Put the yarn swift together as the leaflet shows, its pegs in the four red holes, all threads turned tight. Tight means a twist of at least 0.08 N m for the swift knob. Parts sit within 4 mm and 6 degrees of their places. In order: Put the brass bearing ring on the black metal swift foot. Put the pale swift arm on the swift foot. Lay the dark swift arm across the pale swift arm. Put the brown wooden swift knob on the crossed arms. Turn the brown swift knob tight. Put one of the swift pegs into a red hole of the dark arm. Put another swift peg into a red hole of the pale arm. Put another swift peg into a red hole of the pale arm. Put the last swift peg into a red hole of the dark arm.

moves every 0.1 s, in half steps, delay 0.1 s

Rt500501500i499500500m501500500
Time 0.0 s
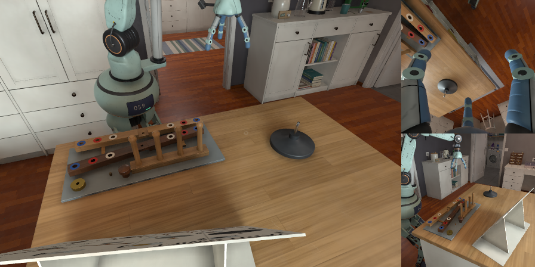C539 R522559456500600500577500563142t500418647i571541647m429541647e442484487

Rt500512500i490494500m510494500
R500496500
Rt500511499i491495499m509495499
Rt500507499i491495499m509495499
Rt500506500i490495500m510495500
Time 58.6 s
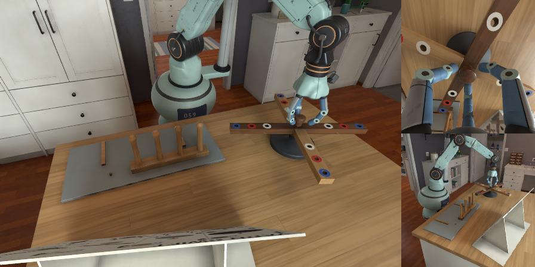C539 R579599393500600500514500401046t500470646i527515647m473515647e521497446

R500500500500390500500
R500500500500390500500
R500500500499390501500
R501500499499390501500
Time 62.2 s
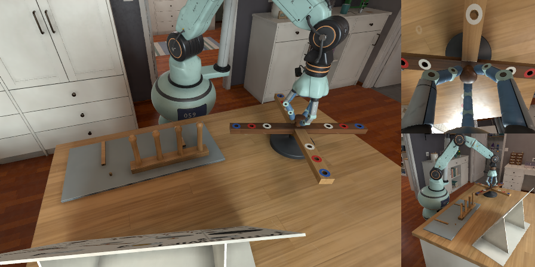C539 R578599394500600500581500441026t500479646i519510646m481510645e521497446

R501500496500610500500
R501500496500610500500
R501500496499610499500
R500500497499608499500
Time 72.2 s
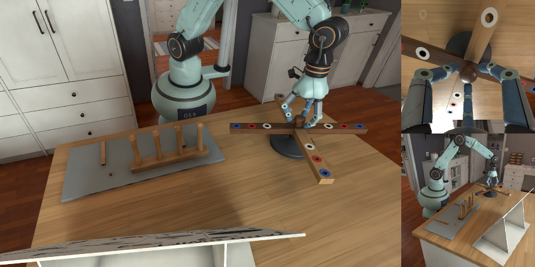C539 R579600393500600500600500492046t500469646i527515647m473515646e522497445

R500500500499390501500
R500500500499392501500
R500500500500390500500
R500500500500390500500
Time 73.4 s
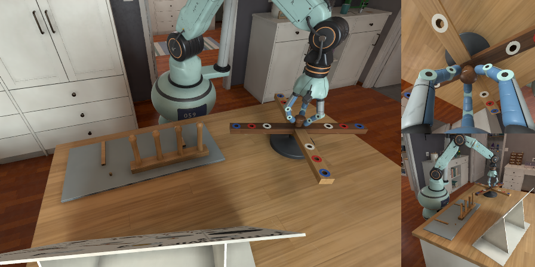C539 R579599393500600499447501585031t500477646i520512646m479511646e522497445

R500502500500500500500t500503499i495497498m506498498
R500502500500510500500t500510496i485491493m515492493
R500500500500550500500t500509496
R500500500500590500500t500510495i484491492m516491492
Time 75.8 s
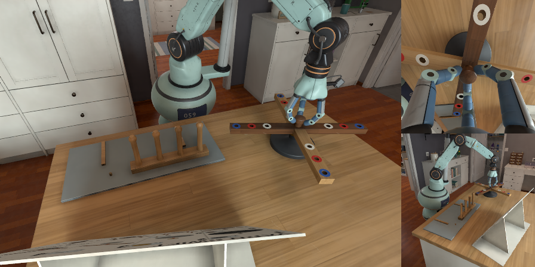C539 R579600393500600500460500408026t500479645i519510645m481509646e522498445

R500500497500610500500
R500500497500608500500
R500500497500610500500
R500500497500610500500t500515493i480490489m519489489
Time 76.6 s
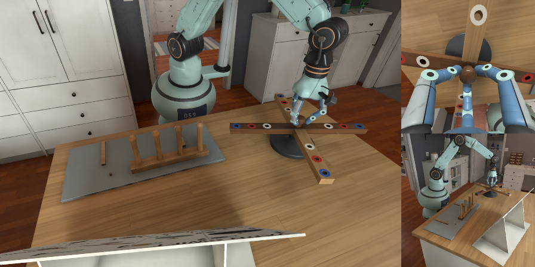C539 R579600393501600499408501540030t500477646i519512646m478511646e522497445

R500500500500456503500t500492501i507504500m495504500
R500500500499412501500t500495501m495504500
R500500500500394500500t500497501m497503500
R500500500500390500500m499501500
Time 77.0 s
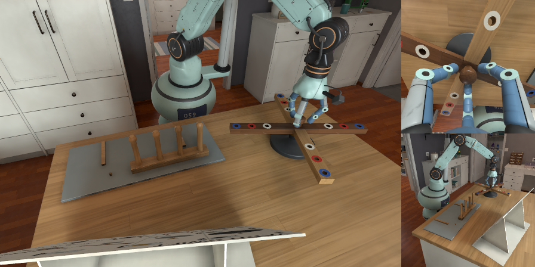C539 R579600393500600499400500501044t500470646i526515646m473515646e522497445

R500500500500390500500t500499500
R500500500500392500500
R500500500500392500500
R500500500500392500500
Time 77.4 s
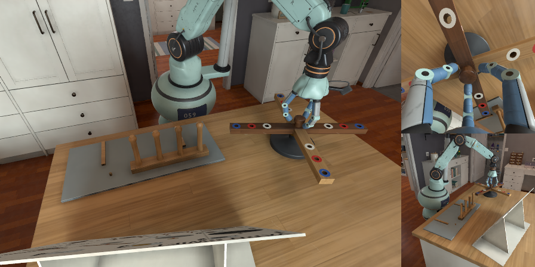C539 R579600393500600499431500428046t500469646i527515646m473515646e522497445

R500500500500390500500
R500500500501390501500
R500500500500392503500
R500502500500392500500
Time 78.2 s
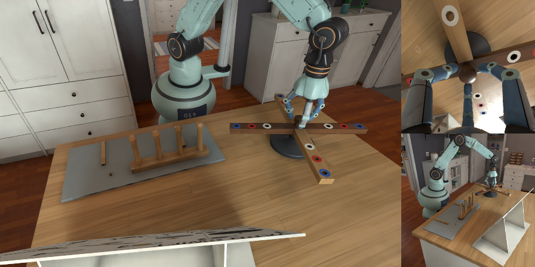C539 R579600393500600500576500435046t500469646i527516646m473515646e522498445

R500500500500390500500
R500500500499392501500t500507500i495497500m506497500
R500500500499392501500t500502499i498499499m503499499
R500500500500402500500t500510497i488493496m513493495
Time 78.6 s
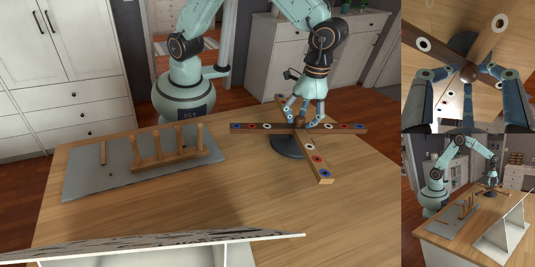C539 R579600393500600499599500511041t500472646i525514646m475514646e522497445

R500500500500440500500t500504500i497498500m504498500
R500500500500480500500t500502501
Rt500498501m499501501
Rt500508497i488493495m511494495
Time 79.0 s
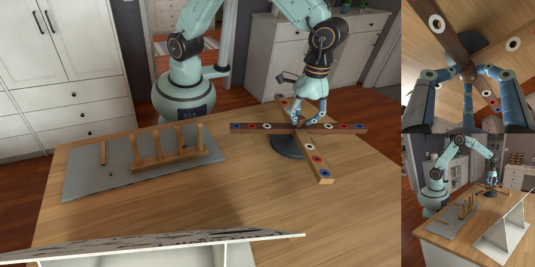C539 R579600393500600499588500547032t500476646i522513646m480512646e522497445

R500500500500512500500t500517492i478487488m521488488
R500500500500550500500t500517492i478487487m521488488
R500500500500588500500t500512495i483491491m515491492
R500500500500604500500t500512494i482490490m516491491
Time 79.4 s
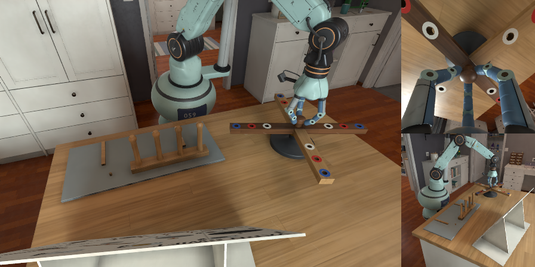C539 R579600393500600499597500523027t500478645i520511645m483510645e522497445

R500500500500608500500t500515493i479489488m519489489
R500500500500608500500t500517491i477487486m522488486
R500500500501610499500t500518491i475487485m523487486
R501500499501608499500
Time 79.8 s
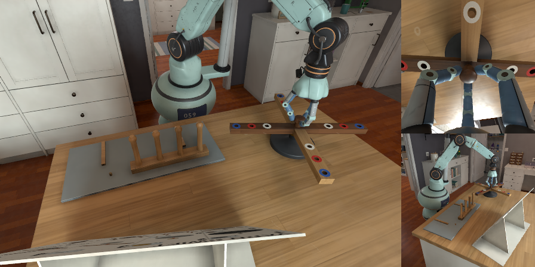C539 R578600393500600499584500445027t500478645i520511645m482510644e522498445

R501500499500608500500
R503500500499610499500
R503500500499608499500
R501500499500608500500
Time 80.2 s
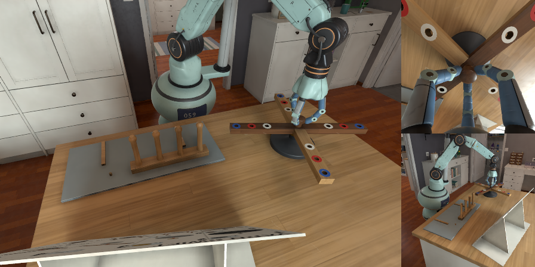C539 R578600393500600499518499402026t500478645i519511645m482509645e522498445

R501500499500610500500
R503500497499612499500
R503500497499610499500
R503500497499608499500
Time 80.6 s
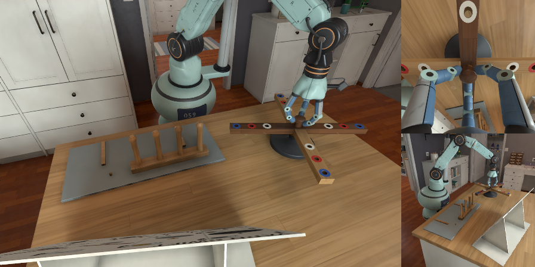C539 R578600394500600500441500419027t500478645i520509645m483511644e522498445

R503500497500610500500
R500500497500610500500i473496486m519479485
R500500497499600499500i473500487m516475485
R499498501499560499500i475505489m513470485
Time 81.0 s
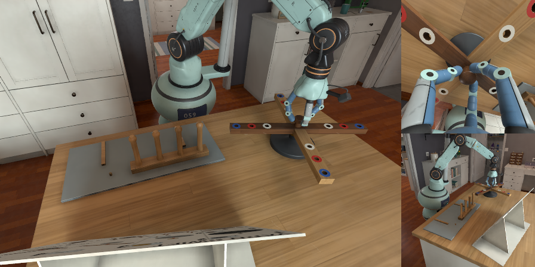C539 R579600393500600500401500486025t500479644i518500643m489520644e522498445

R499498504500522500500t500517491i477508491m511467485
Ri477511491m509465485
Ri477513492m509463485
Rt500513494i484506495m508473490
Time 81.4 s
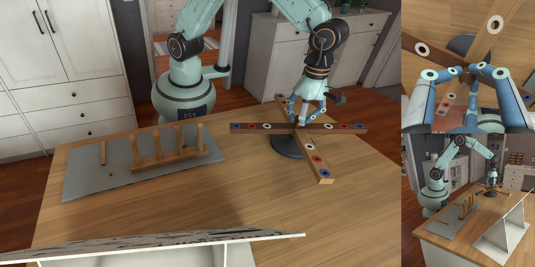C539 R579600392500600499400500504024t500479644i516501642m490521643e522498445

Rt500504499i496499499m504494498
Rt500499500i502497500m500502500
Rt500497500i504498500m498502500
Rt500495500i506501500m494502500
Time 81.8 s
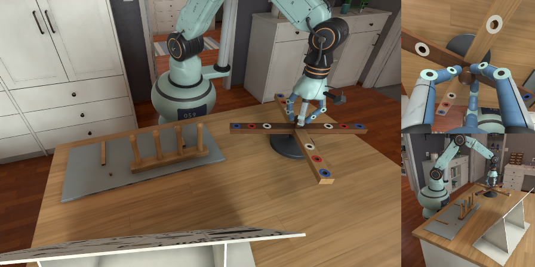C539 R579600393500600499400500505028t500477645i519501643m490522644e522498445

Rt500492501i508508502m489499502
Rt500494501i508513502m488496502
Ri505513503m490495502
Rt500499501i501508502m494495501
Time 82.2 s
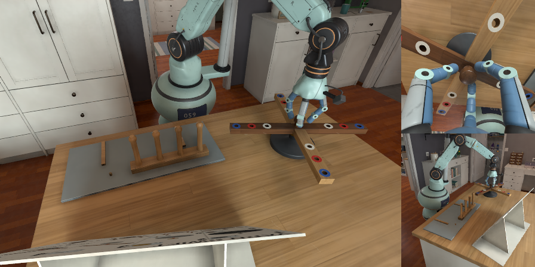C539 R579600393500600499400500504042t500470646i527510645m479520645e522498445

R500498500m496497501
R500496500
R500490500
R500480500
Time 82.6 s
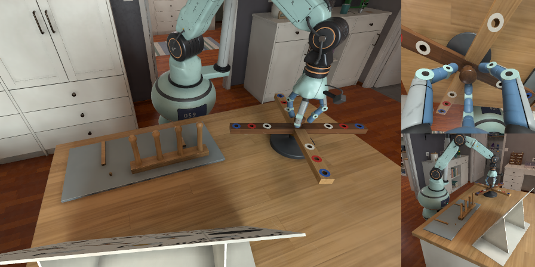C539 R579600393500600500400500504045t500470647i527515646m474516646e522497445

R500464500
R500458500
R500474500
hold
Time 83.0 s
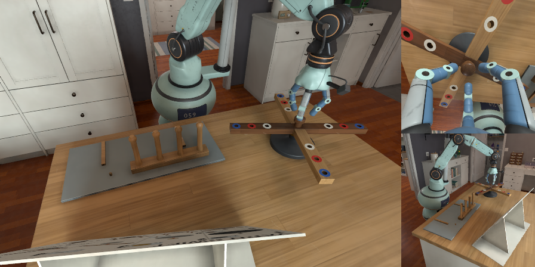C539 R579592393500600499400500504045t500470647i527515646m474516647e520496447

hold
hold
R479496496500496500500t500505500i496498500m504497500
R453492494500492500500
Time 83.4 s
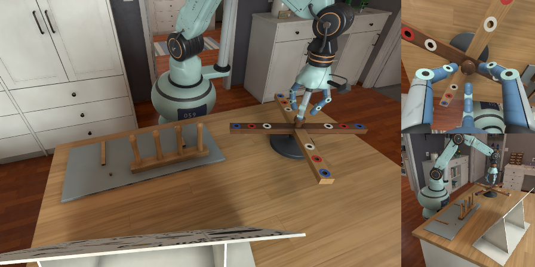C539 R578592393500600500400500504045t500470647i527515646m474516647e520495447

R426488490500490500500t500505500i496498500m504497500
R405486486500488500500t500501500i499499500m501499500
R397488486500486500500t500507498i491495497m509495497
R394492486501486501500t500501500i498499500m502499500
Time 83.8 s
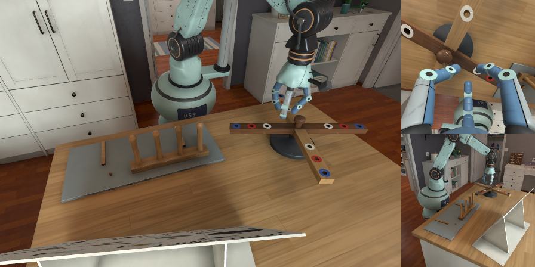C539 R561590390501600499400501495036t500475647i523513646m477513647e511491450

R395494487501486501500t500507497i491495496m509495496
R394496486500486503500t500498501i502501501m498501501
R394498486500486503500
R394498486501486501500
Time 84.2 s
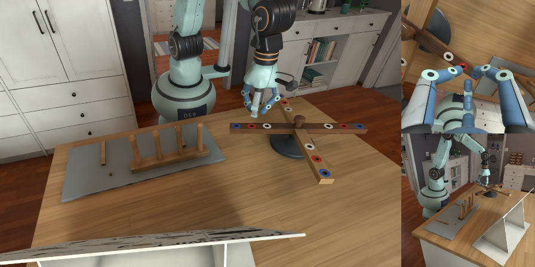C539 R538588387501600500401501485025t500479645i517510645m483510645e501486454

R395496484500486500500
R395496484499484501500
R397494486500484503500
R398492484500486503500
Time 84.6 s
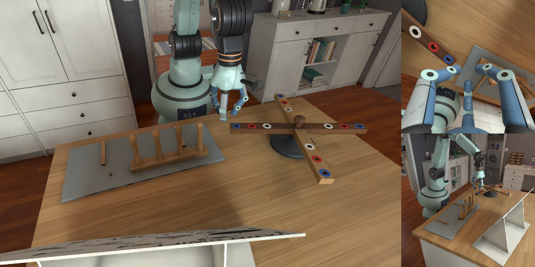C539 R515588384501600500404501473031t500476647i520512646m480511646e495484457

R415492487500490503500
R435492492500492503500
R466496495
hold
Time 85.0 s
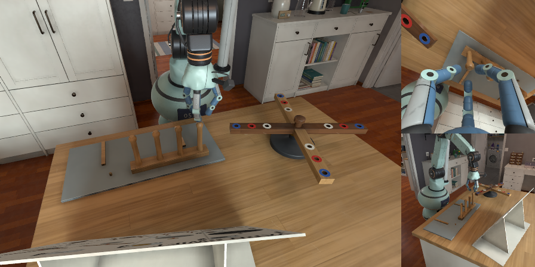C539 R498586382500600500406500466031t500476647i520512646m480512646e491483458

R500500500
R501500501500500500500
hold
hold
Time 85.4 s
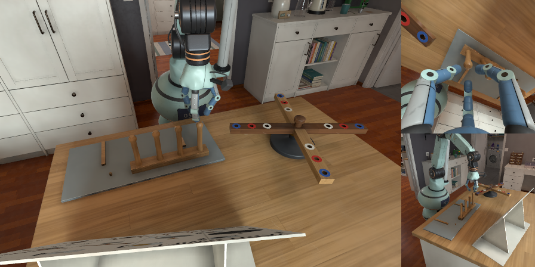C539 R498586382500600500406500466031t500476647i520512646m480512646e491483458

R503522497
R506544494
R506562494
R503570497t500505500i496498500m504498500
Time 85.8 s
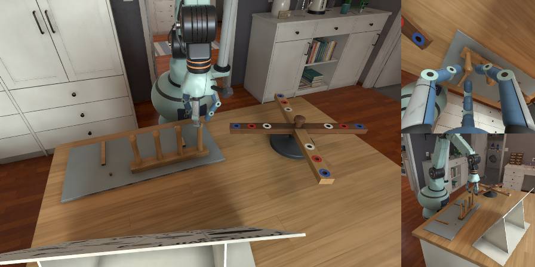C539 R499592381500600500406500466031t500476647i520512646m480512646e491484455

R500564500i492495500m508495500
R499550501t500505500m504498500
R501528501t500505500i496498500m504498500
R501510501t500505500i497499500m503498500
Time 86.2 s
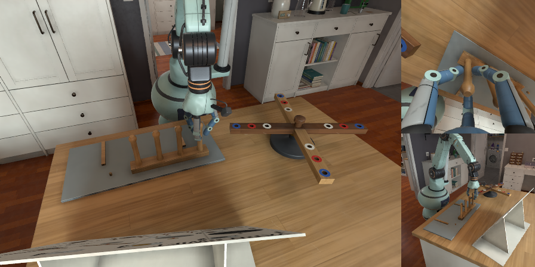C539 R499605381500600500406500466018t500482647i514508646m485509646e492487448

Rt500506497i493496496m508495496
Rt500504500i497498500m503498500
Rt500506498i493496497m507496497
Rt500515493i483490489m518490489
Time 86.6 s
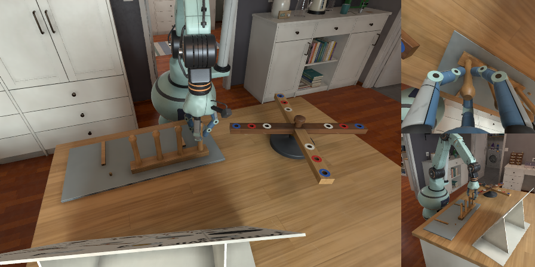C539 R499605381500600500406500466013t500485647i512507646m487507646e492488448

Rt500523485i473484478m528484478
Rm528484478
Ri473485479
Ri473484479m528484478
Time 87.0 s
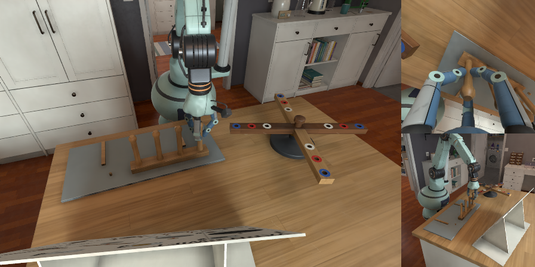C539 R499605381500600500406500466009t500488645i511506645m489507646e492488448

hold
hold
R500472500
R504442499
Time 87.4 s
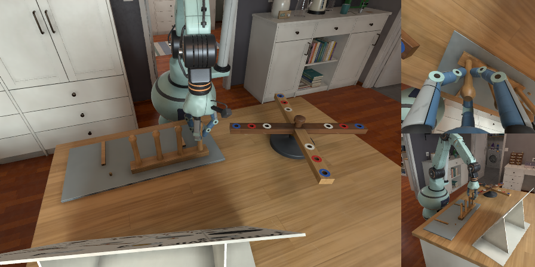C539 R499605381500600500406500466009t500488645i510507645m488507646e492488448

R525424502
R551424505
R574426507
R588430507
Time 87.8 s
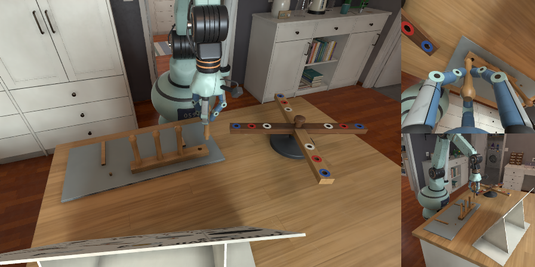C539 R506589382500600500406500466009t500488645i510507645m488506646e492484455

R592434509
R595436509
R598446509
R602456510
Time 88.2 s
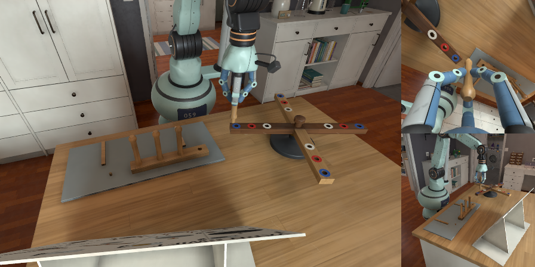C539 R529573384500600500406499466009t500488645i510507645m488506646e496483459

R606470508
R610482510i475483479m529485477
R613492513
R612498511
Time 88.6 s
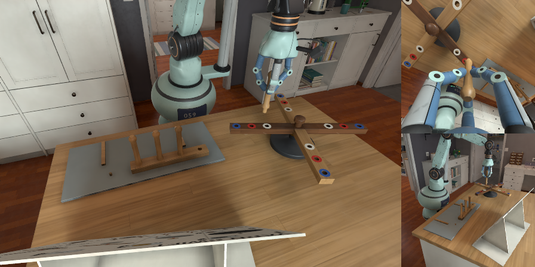C539 R550569386499600500406499466009t500488645i510507645m488506646e501485456

R613502510
R612504511
R612508511
R612510511
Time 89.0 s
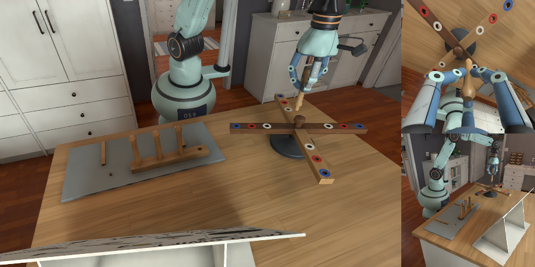C539 R574569389499600500406500466009t500488645i510507645m488506645e513491451

R610516510
R610520510
R608522510
R605524510
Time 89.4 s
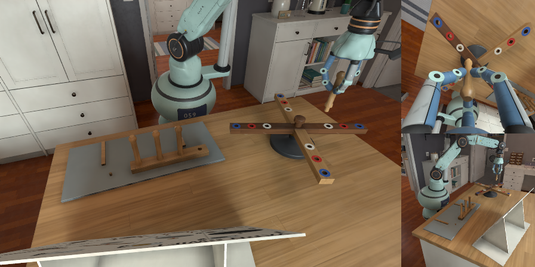C539 R598572391499600500406500466009t500488645i510507645m488506645e529501445

R589520509
R567516506i475482480m530486477
R535508504
R510502501
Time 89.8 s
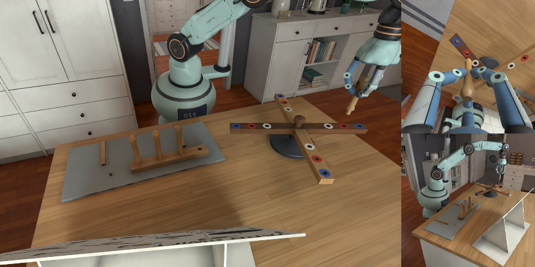C539 R615576393500600500406500466009t500488645i510507645m488506645e543516442

hold
R500500500
R500504500
R500516500497500497500
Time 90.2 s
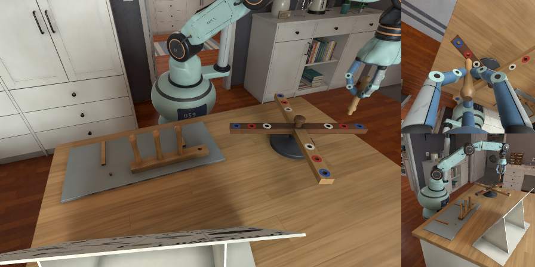C539 R616576393500600500406500466009t500488645i510507645m488506645e544517442

R500528503494500494500
R497536506494500494500
R496540504494500494500
R497534503494500494500
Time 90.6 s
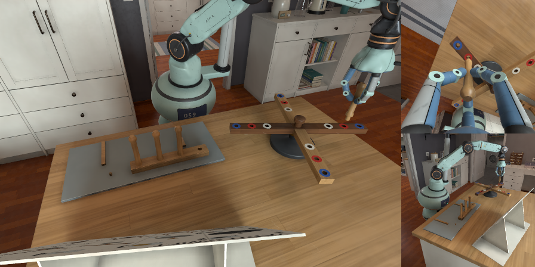C539 R616584394504600496406502466009t500488645i510507645m488507645e541513444

R499524501
R499516501
R500512500
R499508501
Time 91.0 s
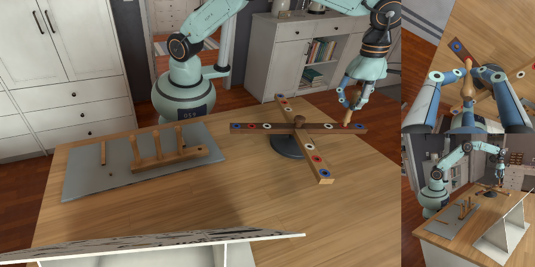C539 R615588394505600495406503466009t500488645i510507645m488507645e540511444

R497506503
R500506500503500503500
R504508496506500506500
R504506496506500506500
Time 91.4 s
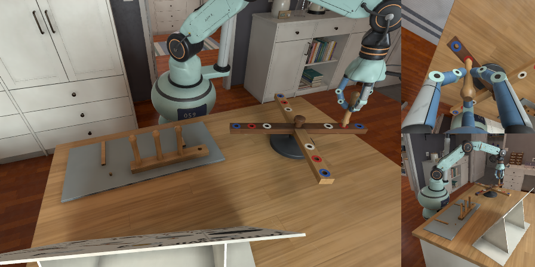C539 R615589394504600496406503466009t500488645i510507645m488507645e541512444

hold
hold
hold
hold
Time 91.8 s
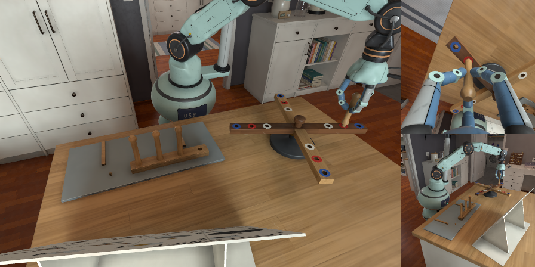C539 R616589394502600498406501466009t500488645i510507645m489507645e543515443

R503508497503500503500
R506514494506500506500t499516491i481486486m524489484
R504514496506500506500t500506497i493495496m509496495
R501510499t500499500i501500500m499500500
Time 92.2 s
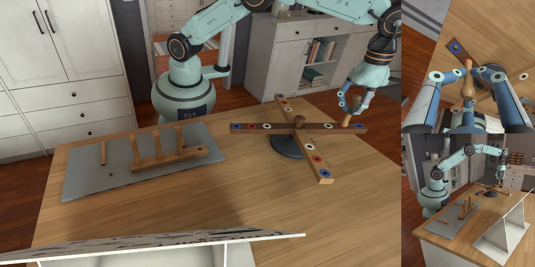C539 R616591393500600500406500466009t500488645i510507645m488507646e545518442

Rt500497500i502502500m497502500
Rt500495500i504502500m496502500
Rt500490500i509505500m492505500
Ri509505501
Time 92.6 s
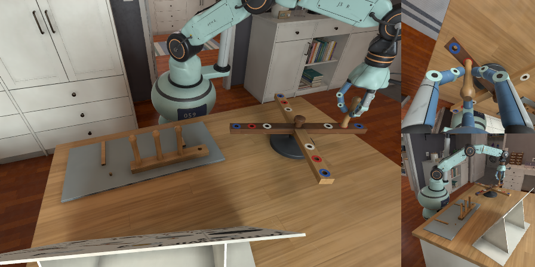C539 R616592393499600501406500466017t500483646i514509645m485508646e546520441

Rt500494501i507503501
R500496500i503501501
R500474500
R500448500
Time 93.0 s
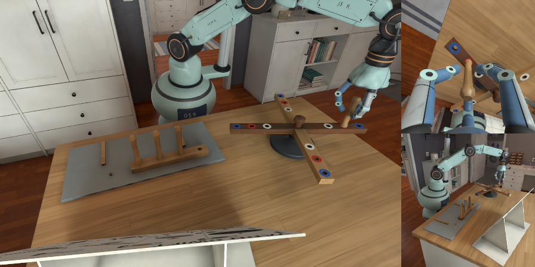C539 R616591393499600501406499466033t500475647i521512646m479512646e546520441

R500424500
R497416500t500501500i499499500
R487430499t500504499i495497498m504498499
R473456496t500501500i499500500m499500500
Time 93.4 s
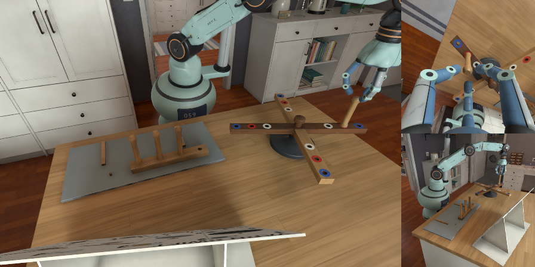C539 R616575393500600501406500466033t500476647i521512647m478512646e545518442

R446480492500500500500m500500501
R421498490i502501501
R402504489t500499500
R395504487m501500500
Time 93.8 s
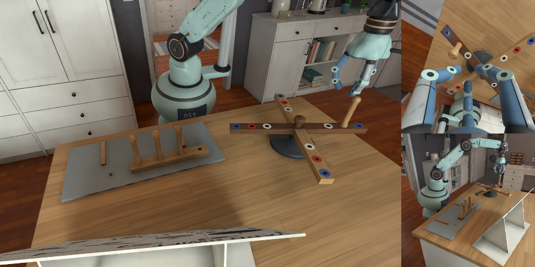C539 R602572391500600501406500466031t500477646i520512646m478512647e536508443

R394504486
R394504486
R394502486
R392500487
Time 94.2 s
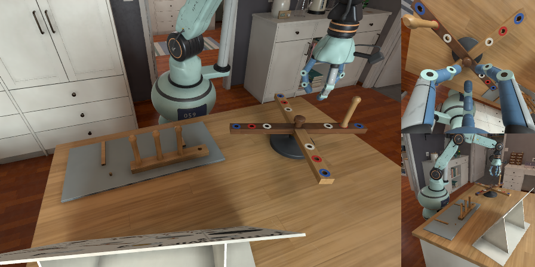C539 R580573388500600501406500466032t500476646i520512647m479512647e520496447

R392500487
R395500487500500500500
R394500486
R394500486
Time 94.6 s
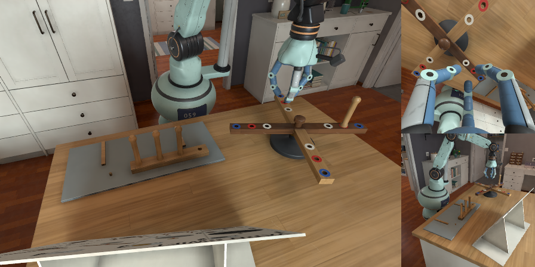C539 R556573385501600501406501466032t500476646i520512647m479512647e508489451

R392500487
R395500487
R394504486
R391510486
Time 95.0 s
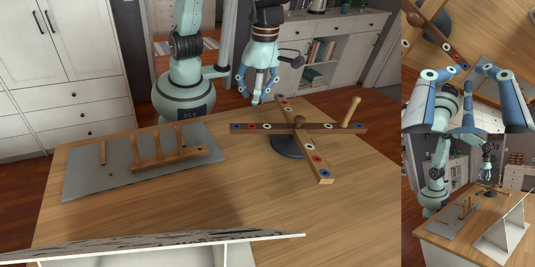C539 R533573382501600501406501466032t500476646i520512647m479512647e499485456

R395516487499500501500
R398522487
R398528487
R399532486
